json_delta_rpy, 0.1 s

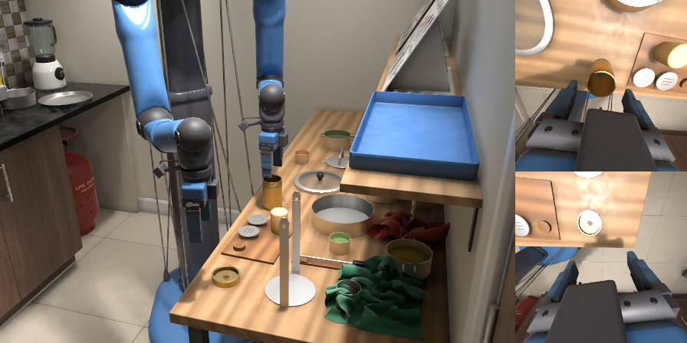R 498 -252 165, -1 0 -100, 79 -61 0, 88. L 257 105 136, 0 -1 -100, 58 -82 1, 81. Base. Camera 1414 -647 740, -78 47 -41, 53 85 -2

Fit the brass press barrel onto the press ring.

{"left": {"position": {"x": -0.1, "y": -0.7, "z": -10.6}}}
